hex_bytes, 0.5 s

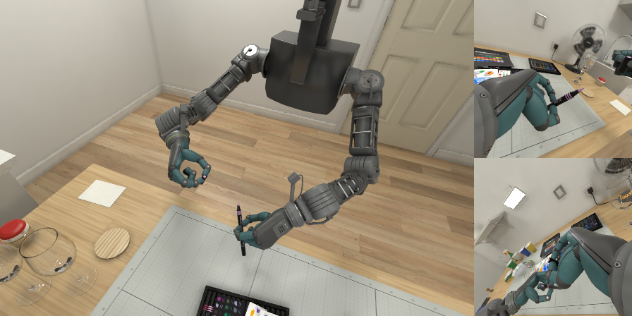R -63 429 381, 83 28 -48, -51 4 -86, 0, tips 18 34 106, 21 54 108, 6 45 63, -11 43 56. L 23 553 328, -74 59 33, 46 9 88, 2, tips 16 -32 107, 22 -52 109, 6 -45 62, -10 -43 56. Base. Camera 653, 2 67 74, 100 -3 0

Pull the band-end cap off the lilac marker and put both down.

4CE84F80975645C860FFF7FE7ED80A80080080080080080080080080069E7AA73F72F3AC931FFF81180F8048008008008007FF8108007FF80F800800800
